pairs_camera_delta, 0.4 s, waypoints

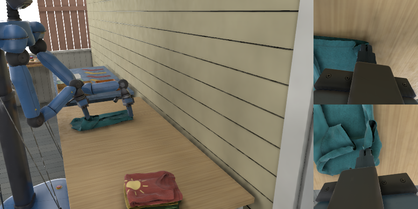R -459 78 1847, 26 90 36, 51 19 -84, 3. L -184 74 1991, 23 96 14, 39 3 -92, 3. Base. Camera 753, -3 -94 -33

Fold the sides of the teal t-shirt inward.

R: position x=-21 y=-1 z=+40 rotation rx=+3.6 ry=+5.3 rz=+0.7 grip=+1 | L: position x=-8 y=-2 z=+20 rotation rx=-7.9 ry=+1.5 rz=-2.0 grip=-1 | base forward=+0 left=+0 turn_left=+0.0
